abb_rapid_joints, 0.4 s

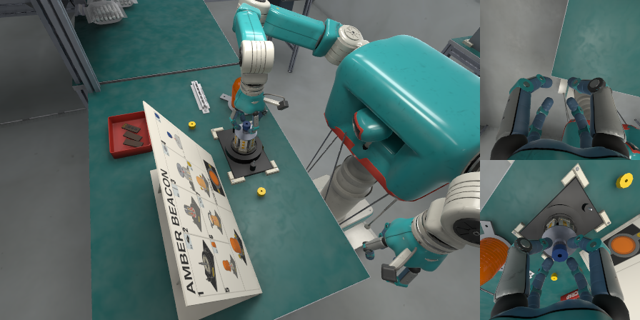R joints 100 56 -69 103 -77 96 -109, 464 -167 876, 0 -1 -100, 100 -1 0, 35, tips 0 -24 123, 24 0 123, 0 24 123, -24 0 123. L joints 94 80 -56 117 -68 103 27, 400 289 931, -1 1 -100, 81 -58 -1, 36, tips 0 25 123, 25 0 123, 0 -25 123, -25 0 123. Torso joints 255. Camera 733 271 1398, -30 -51 -81, -90 42 7
T_ROB_R: MoveAbsJ [99.5,55.7,-68.6,103.4,-77.2,95.8,-109.0], vmax, fine, tool0;
T_ROB_R: g_MoveTo 35.5;
T_ROB_R: Set_thumb [0.0,-24.4,122.8];
T_ROB_R: Set_index [24.1,0.0,122.6];
T_ROB_R: Set_middle [0.0,24.5,123.4];
T_ROB_R: Set_ring [-24.4,0.0,122.8];
T_ROB_L: MoveAbsJ [94.3,79.7,-56.4,116.7,-67.6,103.5,27.0], vmax, fine, tool0;
T_ROB_L: g_MoveTo 36.2;
T_ROB_L: Set_thumb [0.0,24.8,123.2];
T_ROB_L: Set_index [24.7,0.0,122.9];
T_ROB_L: Set_middle [0.0,-24.8,123.4];
T_ROB_L: Set_ring [-24.6,0.0,123.2];
Set_torso [254.5];

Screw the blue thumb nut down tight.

T_ROB_R: MoveAbsJ [97.3,55.1,-65.4,103.5,-78.4,97.8,-155.9], vmax, fine, tool0;
T_ROB_R: g_MoveTo 35.8;
T_ROB_R: Set_thumb [0.0,-24.5,122.8];
T_ROB_R: Set_index [24.2,0.0,122.6];
T_ROB_R: Set_middle [0.0,24.4,123.4];
T_ROB_R: Set_ring [-24.5,0.0,122.8];
T_ROB_L: MoveAbsJ [94.4,79.7,-56.4,116.6,-67.5,103.6,27.0], vmax, fine, tool0;
T_ROB_L: g_MoveTo 35.9;
T_ROB_L: Set_index [24.9,0.0,122.9];
T_ROB_L: Set_middle [0.0,-24.7,123.5];
T_ROB_L: Set_ring [-24.8,0.0,123.3];
